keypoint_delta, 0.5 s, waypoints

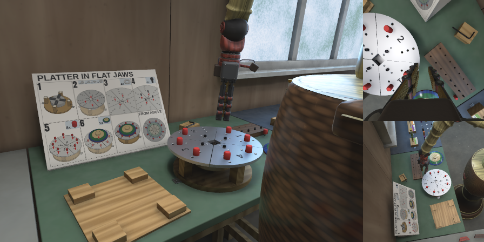R 152 241 822, -4 100 3, 8 -3 100, 28. Camera 1202, 1 32 95, 100 -3 0

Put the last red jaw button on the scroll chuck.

R660502595466498528520497506
